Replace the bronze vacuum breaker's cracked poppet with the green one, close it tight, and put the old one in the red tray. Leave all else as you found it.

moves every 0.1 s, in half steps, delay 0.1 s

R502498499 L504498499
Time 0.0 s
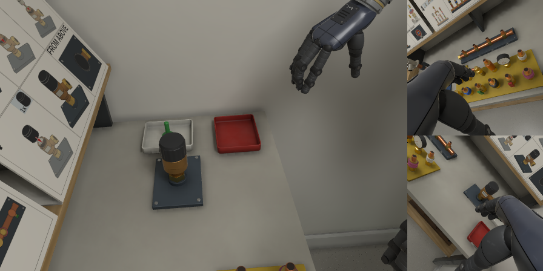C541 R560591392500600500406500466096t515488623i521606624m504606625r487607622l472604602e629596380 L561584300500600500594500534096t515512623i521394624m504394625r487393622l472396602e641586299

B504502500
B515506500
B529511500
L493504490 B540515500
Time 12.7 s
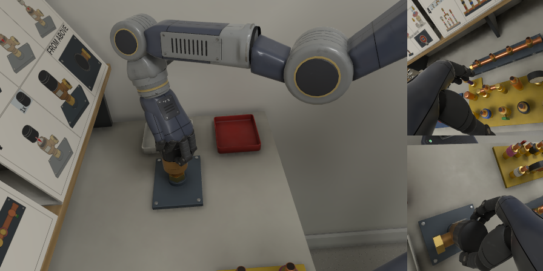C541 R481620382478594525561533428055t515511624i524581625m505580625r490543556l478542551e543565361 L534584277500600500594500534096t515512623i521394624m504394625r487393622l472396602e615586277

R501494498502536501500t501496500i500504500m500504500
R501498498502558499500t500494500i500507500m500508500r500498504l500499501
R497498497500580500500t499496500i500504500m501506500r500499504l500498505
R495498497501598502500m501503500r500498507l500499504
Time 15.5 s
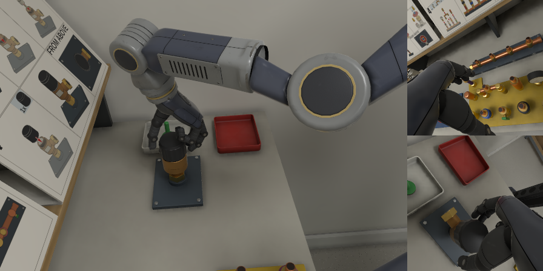C541 R481620383467594492592534521068t515505625i524588625m506588625r490541566l478540559e539562340 L535584277500600500594500534096t515512623i521394624m504394625r487393622l472396602e615586277

hold
R501496498500500500500
hold
R502498499
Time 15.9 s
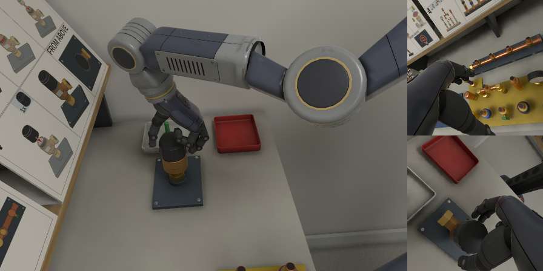C541 R481619383467594494592534517068t515505625i524588625m506588625r490541566l478540559e539562340 L535584277500600500594500534096t515512623i521394624m504394625r487393622l472396602e615586277

hold
hold
R504498499
R504500499
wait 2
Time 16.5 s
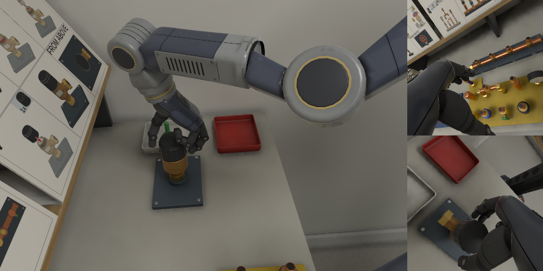C541 R481620383467594494592534518068t515505625i524588625m506588625r490541566l478540559e539562340 L535584277500600500594500534096t515512623i521394624m504394625r487393622l472396602e615586277

hold
Rt500508500i500491500m500492500
R504496499500498500500t500511500i500488500m500488500
Rt500511500m500489500
R502498499501496502500t500499500i499500500m500500499
R502498499501492502500t500511499i499495500m500496499r500500498l501500499
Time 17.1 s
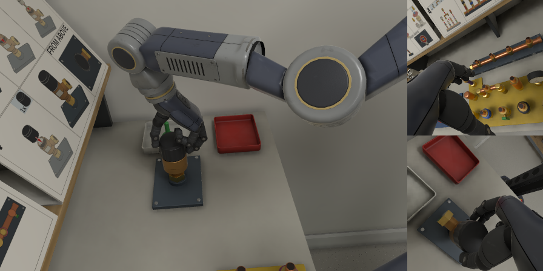C541 R481620383467594493592534518055t515510625i524581625m506581626r490541566l478540559e539562340 L535584277500600500594500534096t515512623i521394624m504394625r487393622l472396602e615586277

R500498500500486500500t501524496i499489499m500490497r500500497l501500497
R500498500500466500500t502532494i499484498m500485497
R501496502501442502500i499484498r500500497e511516487
R501498504501418502500t502532493i498481497m500482496r500500497l500500498
